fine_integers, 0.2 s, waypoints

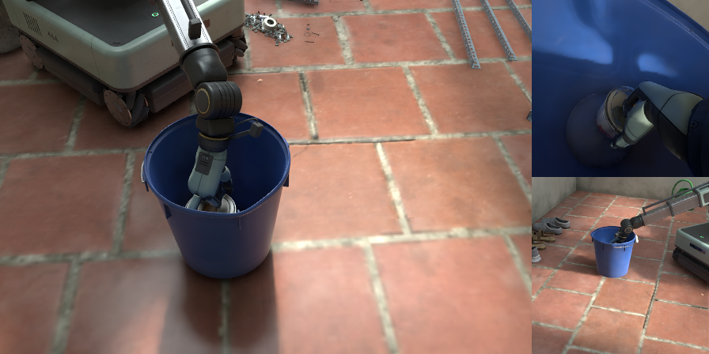R 696 -318 114, 5 24 -97, 17 -96 -23, 62, tips 9 14 127, 20 42 63, 3 139 103, -10 37 59. Camera 1238 -799 950, -45 52 -73, 76 65 0
69608,-31750,11444,-28883,-2378,-964,6158,947,1359,12659,2045,4172,6332,339,13864,10315,-1038,3745,5868

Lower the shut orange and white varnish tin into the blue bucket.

69597,-31727,11303,-28801,-2367,-989,7164,747,159,12459,2050,4147,6339,351,13735,10334,-1041,3747,5859
